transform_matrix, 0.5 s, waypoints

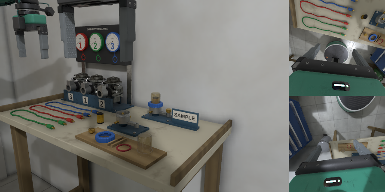R 409 -353 279, 0 0 -100, 0 100 0, 110. L 581 92 253, 0 0 -100, 0 -100 0, 110. Camera 139 -613 296, 82 51 -24, 53 -85 0
right matrix: -1.000 0.000 -0.001 0.409 0.000 1.000 0.000 -0.353 0.001 0.000 -1.000 0.279; gripper: 0.110
left matrix: 1.000 0.000 -0.001 0.581 0.000 -1.000 0.000 0.092 -0.001 0.000 -1.000 0.253; gripper: 0.110

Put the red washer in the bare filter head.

right matrix: -0.979 0.205 -0.002 0.427 0.205 0.979 0.003 -0.345 0.002 0.002 -1.000 0.265; gripper: 0.050
left matrix: 1.000 0.000 -0.001 0.565 0.000 -1.000 0.000 0.108 -0.001 0.000 -1.000 0.253
